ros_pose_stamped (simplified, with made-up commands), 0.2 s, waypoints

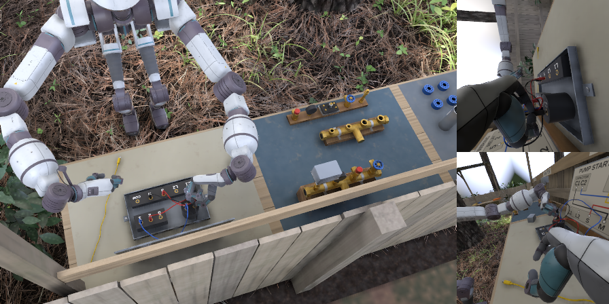R 796 -206 112, -62 28 -74, 41 91 0, 12, tips 24 36 134, 26 81 135, 9 55 92. L 1001 91 108, 59 -59 -55, 66 75 -10, 0, tips 24 -45 133, 28 -69 136, 8 -56 79. Base. Camera 1549 -33 1701, -41 18 -89, 29 96 6
right_pose: {position: {x: 0.7961, y: -0.2062, z: 0.1119}, orientation: {x: -0.196, y: -0.911, z: -0.076, w: 0.354}}
right_gripper: {position: 0.0120}
right_thumb: {thumb_x: 0.0242, thumb_y: 0.0355, thumb_z: 0.1335}
right_index: {index_x: 0.0259, index_y: 0.0812, index_z: 0.1353}
right_middle: {middle_x: 0.0088, middle_y: 0.0546, middle_z: 0.0924}
left_pose: {position: {x: 1.0009, y: 0.0910, z: 0.1077}, orientation: {x: 0.289, y: 0.831, z: -0.207, w: 0.427}}
left_gripper: {position: 0.0000}
left_thumb: {thumb_x: 0.0240, thumb_y: -0.0447, thumb_z: 0.1332}
left_index: {index_x: 0.0278, index_y: -0.0687, index_z: 0.1361}
left_middle: {middle_x: 0.0085, middle_y: -0.0559, middle_z: 0.0792}
base: {forward: 0.0000, left: 0.0000, turn_left: 0.000}

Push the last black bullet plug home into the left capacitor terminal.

right_pose: {position: {x: 0.7962, y: -0.2065, z: 0.1118}, orientation: {x: -0.196, y: -0.911, z: -0.076, w: 0.354}}
right_gripper: {position: 0.0117}
right_thumb: {thumb_x: 0.0242, thumb_y: 0.0357, thumb_z: 0.1336}
right_index: {index_x: 0.0259, index_y: 0.0813, index_z: 0.1353}
right_middle: {middle_x: 0.0088, middle_y: 0.0542, middle_z: 0.0921}
left_pose: {position: {x: 1.0009, y: 0.0908, z: 0.1048}, orientation: {x: 0.289, y: 0.831, z: -0.207, w: 0.427}}
left_gripper: {position: 0.0003}
left_thumb: {thumb_x: 0.0252, thumb_y: -0.0489, thumb_z: 0.1312}
left_index: {index_x: 0.0278, index_y: -0.0637, index_z: 0.1331}
left_middle: {middle_x: 0.0085, middle_y: -0.0559, middle_z: 0.0793}
